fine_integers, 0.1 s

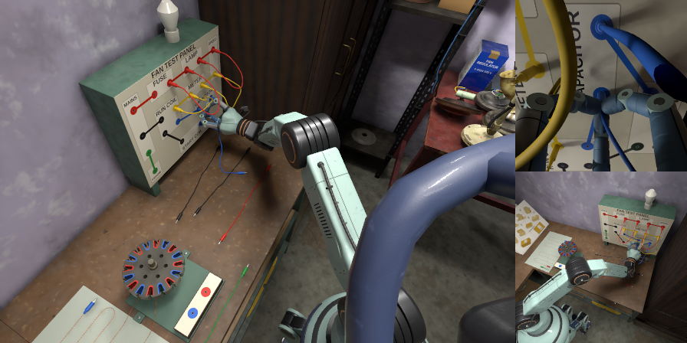R 655 -406 195, 100 0 1, 1 50 -87, 2, tips 0 -9 130, 8 5 131, -8 5 131. Base. Camera 141 236 852, 26 -58 -77, -88 -46 5
65544,-40592,19536,-8095,14063,-8221,222,0,-854,13043,778,474,13067,-821,512,13053,0,0,0

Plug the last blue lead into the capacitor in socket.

66176,-40593,19536,-8115,14056,-8219,1835,0,1046,11443,-1722,-1026,10367,1679,-988,10353,13,-5,2
